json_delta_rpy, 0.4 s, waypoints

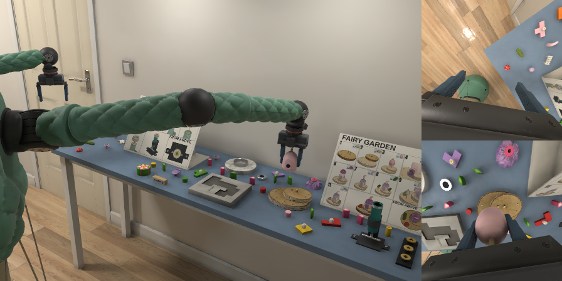R 135 -1161 158, -2 3 -100, -57 -82 -1, 56. L 762 -147 272, 0 0 -100, 0 -100 0, 110. Base. Camera -1212 -602 795, 92 -16 -36, -16 -99 2

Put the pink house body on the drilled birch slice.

{"right": {"position": {"x": -25.3, "y": -19.5, "z": -58.0}, "rotation": {"roll": -0.3, "pitch": 0.6, "yaw": -11.8}, "grip": 0.47}, "left": {"position": {"x": 0.1, "y": -0.2, "z": -0.1}}}
